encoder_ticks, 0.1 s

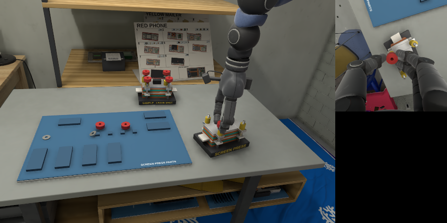R joints 121 45 -124 136 -68 7 -141, 542 -229 121, 1 0 -100, 73 -68 1, 21, tips 0 -23 177, 15 21 178, -15 21 178. Torso joints 635. Base. Camera 170 296 522, 66 -54 -52, -60 -80 7
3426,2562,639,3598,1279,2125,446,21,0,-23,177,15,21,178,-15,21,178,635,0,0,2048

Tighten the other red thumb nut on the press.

3424,2560,636,3598,1282,2117,558,5,0,8,163,15,0,169,-15,-1,169,635,0,0,2048
